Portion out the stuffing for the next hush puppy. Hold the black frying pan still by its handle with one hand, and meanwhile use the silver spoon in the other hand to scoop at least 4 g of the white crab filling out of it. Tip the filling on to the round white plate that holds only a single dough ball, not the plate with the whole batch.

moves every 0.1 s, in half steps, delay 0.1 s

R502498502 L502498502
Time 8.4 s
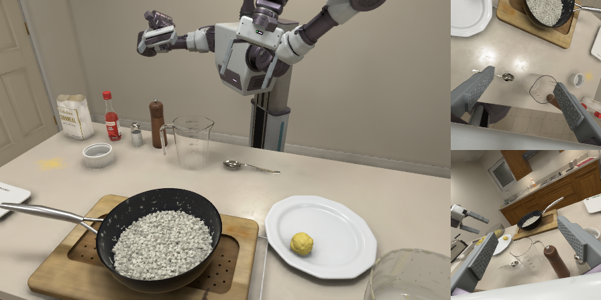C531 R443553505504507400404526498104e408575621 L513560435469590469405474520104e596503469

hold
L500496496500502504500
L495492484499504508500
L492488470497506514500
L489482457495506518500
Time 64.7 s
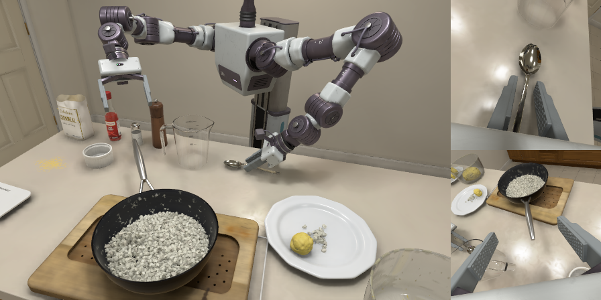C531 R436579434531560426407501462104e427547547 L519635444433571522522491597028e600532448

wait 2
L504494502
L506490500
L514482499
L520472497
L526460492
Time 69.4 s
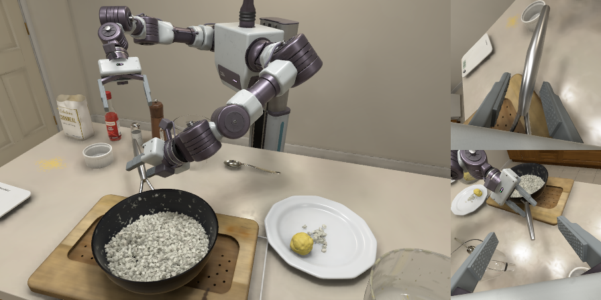C531 R436579434531560426407501462104e427547547 L444611404426559532567563539050e544542425

L502496502498500500460
L502496502498500500460
L500496504500500500460
L500498504500500500460
L502498504500500500463
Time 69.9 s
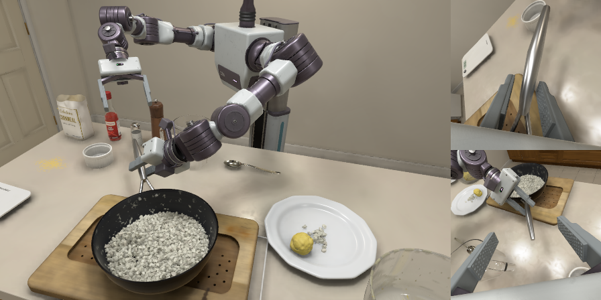C531 R436579434531560426407501462104e427547547 L444611403426559532567563539032e544542425

hold
hold
hold
hold
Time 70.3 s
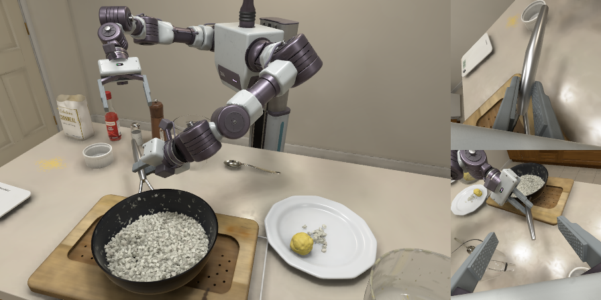C531 R436579434531560426407501462104e427547547 L444612404426559532567563539021e544542425

hold
L496494500498498500500
L490494497498494500500
L477494490498488500500
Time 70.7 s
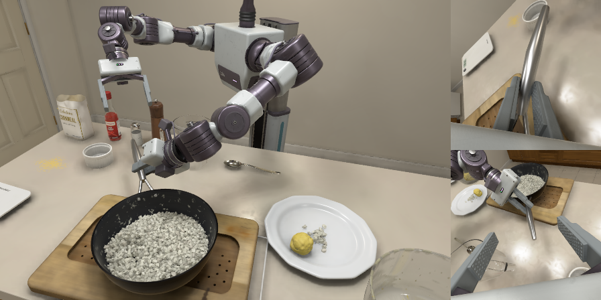C531 R436579434531560426407501462104e427547547 L444612403425559531566563541020e544542425

L469494482498480500500
L462494474498472500500
L460496469498468500500
L460494465498466500500
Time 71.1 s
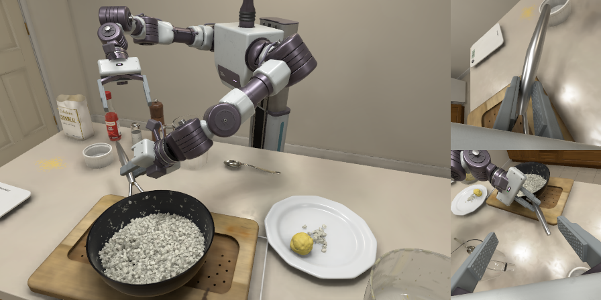C531 R435579434531560426407501462104e426547547 L436612399421559519559563550020e541542425

L461496463500464500500
L465496458500462500500
R502498506 L467496458502462502500
L469494454502462502500
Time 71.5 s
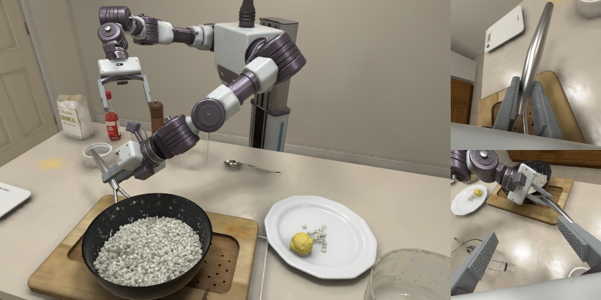C531 R436579434531560426407501462104e427547547 L427612390420560499547564561020e535541426

R502498506 L471494454502464502500
L477496453502464502500
L479496451502462502500
L483496449504462502500
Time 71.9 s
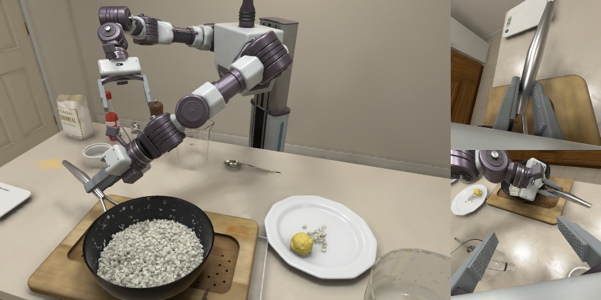C531 R435579434531560426407501462104e426547547 L421612380422559480531564570021e527541427

L486496447504464502500e445510514
L491498451502468502500e439504520
L493496458502472504500e434498525
L496494470502478504500e443498524
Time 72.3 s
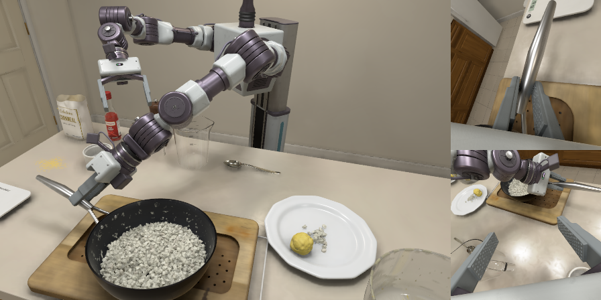C531 R435579434531560426407501462104e426547547 L417612369429560464515564576021e517541430

L499492482500484502500e457500519
Le475504510
L504492500500494502529
hold
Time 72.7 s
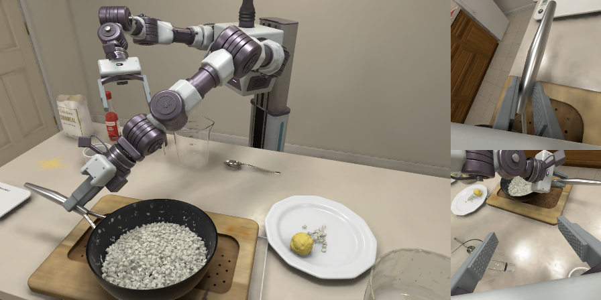C531 R435579434531560426407501462104e426547547 L416612365431560459509564577021e509540433

L504494504
hold
hold
hold
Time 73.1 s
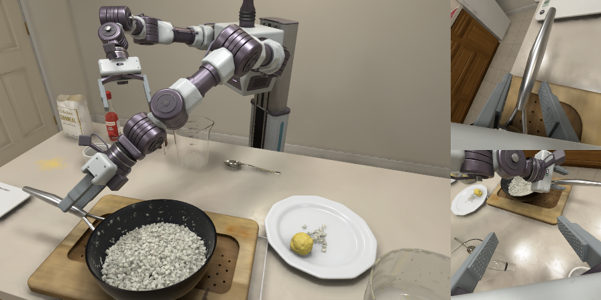C531 R436579435531560426407501462104e426547547 L417611365431559458507563577049e509539434

hold
hold
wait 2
L506494506
L511488509
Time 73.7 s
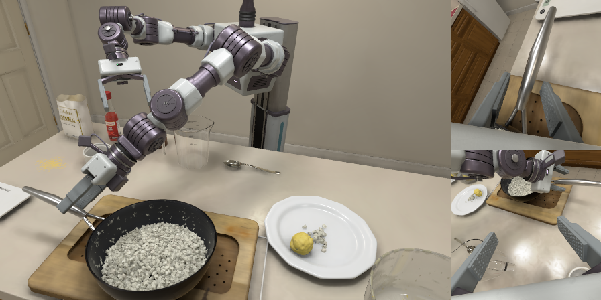C531 R436579434531560426407501462104e426547547 L417611365432559458507563577050e509539434

L519478515e524490494
L527468520502500500540
L534460524506498502540
L534456528510494501540
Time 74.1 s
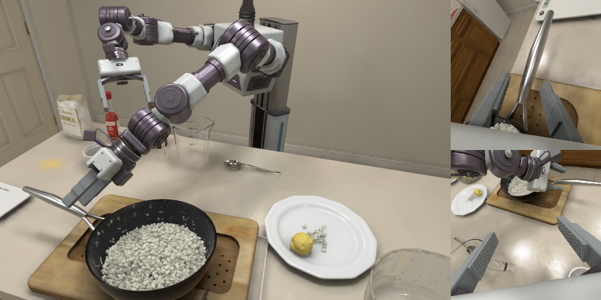C531 R435579434531560426407501462104e427547547 L420608367432559458507563577050e515535433

L532458530516492501540
L528460528522488501539
L526462528528486502500
L522464529530484504500
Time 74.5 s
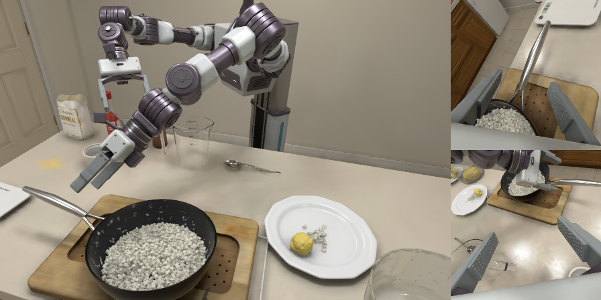C531 R436579434531560426407501462104e427547547 L427600372433563460502554584082e523526434

L522464529532484506500
L522464527532484506500
L520462527532486506500
L520462529531486508500
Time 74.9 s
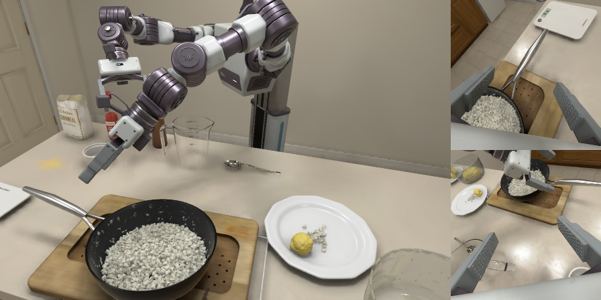C531 R436579434531560426407501462104e427547547 L431593377435569468489534593103e529521434

L520462529531484508500
L520464527529484508500
L516468523525486508500
L513474519518490507500
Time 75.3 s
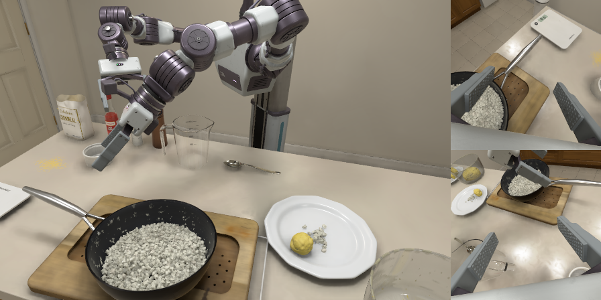C531 R436579434531560426407501462104e427547547 L435585382434571476477512597103e536519435

L509482513514494505500
L505486510508496503500
hold
hold
